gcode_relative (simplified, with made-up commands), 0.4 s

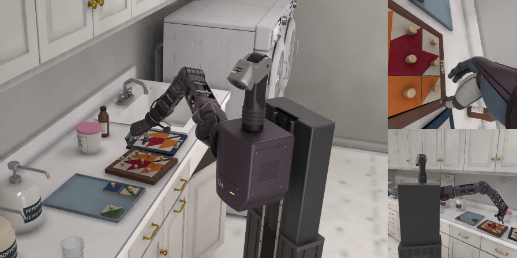R 83 -723 930, -6 -38 -92, 99 -13 -1, 40, tips 12 13 105, 20 66 105, 5 65 106, -8 33 54, -18 34 48. Base. Camera 879 1100 1865, -46 -79 -40, -87 49 4

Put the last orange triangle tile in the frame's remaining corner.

G91 G1 X-0.7 Y22.5 Z43.7 A0.1 B-0.2 C0.0 S53.1
M100 (ring) -1.0 0.1 1.0
M100 (little) -0.2 -0.6 1.7
